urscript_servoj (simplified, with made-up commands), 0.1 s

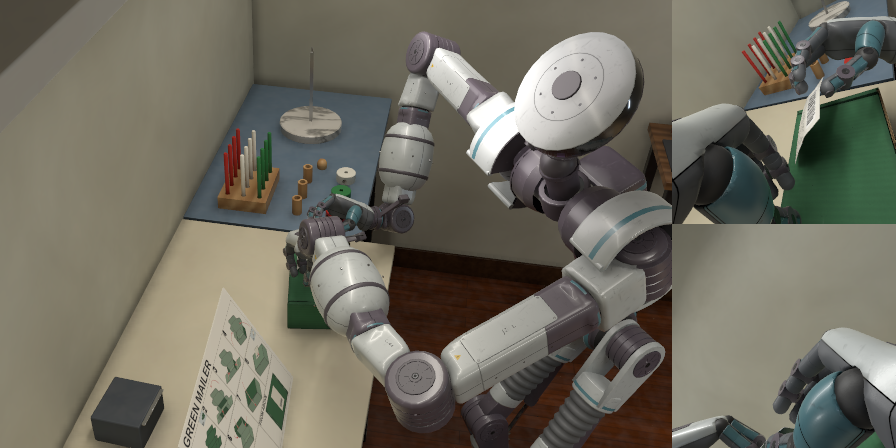R joints 80 98 -123 125 87 79 48, 427 -450 977, 77 64 5, 58 -73 35, 22, tips 22 35 153, 30 78 154, 6 77 154. L joints 95 7 -85 101 66 -56 9, 524 -339 937, 1 -6 -100, -9 99 -7, 20, tips 21 -38 154, 30 -78 155, 6 -78 154. Torso joints 468. Base. Camera 1076 1098 2243, -32 -73 -60, -92 38 3
right: servoj([1.3954, 1.7017, -2.1473, 2.1812, 1.5180, 1.3816, 0.8338])
right: rq_move(208)
right: set_thumb([0.022, 0.035, 0.153])
right: set_index([0.030, 0.078, 0.154])
right: set_middle([0.006, 0.077, 0.154])
left: servoj([1.6530, 0.1204, -1.4772, 1.7643, 1.1438, -0.9773, 0.1549])
left: rq_move(213)
left: set_thumb([0.021, -0.038, 0.154])
left: set_index([0.030, -0.078, 0.155])
left: set_middle([0.006, -0.078, 0.154])
set_torso([0.468])
set_base([0.000, 0.000, 0.0000])

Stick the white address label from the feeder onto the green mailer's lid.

right: servoj([1.3971, 1.6889, -2.1446, 2.1950, 1.5519, 1.3837, 0.8103])
left: servoj([1.6531, 0.1188, -1.4780, 1.7639, 1.1425, -0.9780, 0.1566])
left: rq_move(214)
left: set_middle([0.006, -0.078, 0.155])
set_base([0.000, 0.000, -0.0001])
